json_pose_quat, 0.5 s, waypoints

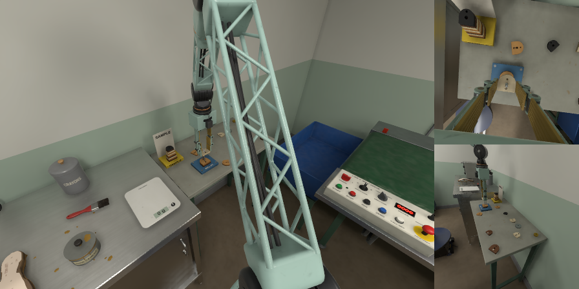R 708 -346 122, 0 0 -100, -1 -100 0, 54. Camera 45 152 779, 59 -53 -60, -67 -74 0
{"arm": {"position": [0.708, -0.346, 0.122], "rotation": [0.001, -1.000, 0.004, 0.000], "gripper": 0.054}}

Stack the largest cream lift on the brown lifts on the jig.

{"arm": {"position": [0.708, -0.346, 0.061], "rotation": [0.000, -1.000, 0.004, -0.001], "gripper": 0.046}}
